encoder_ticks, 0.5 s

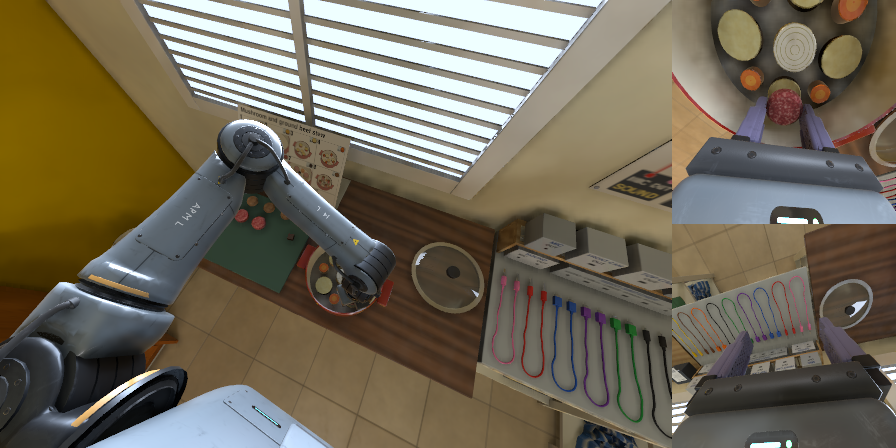R joints -10 135 5 103 -70 41 117, 413 -491 1196, 0 0 -100, 0 100 0, 94. L joints 89 11 -116 113 -66 -11 58, 328 31 861, -1 1 -100, 75 -66 -1, 47. Torso joints 764. Base. Head 29 64. Camera 214 30 1556, 38 21 -90, 48 -88 0
1933,3582,2105,3216,1256,2510,3374,94,3057,2174,727,3329,1295,1926,2710,47,764,0,0,2048,2373,2776

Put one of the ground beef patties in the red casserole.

1932,3581,2105,3216,1257,2510,3374,94,3014,2164,700,3287,1324,1893,2676,62,764,0,0,2048,2373,2776
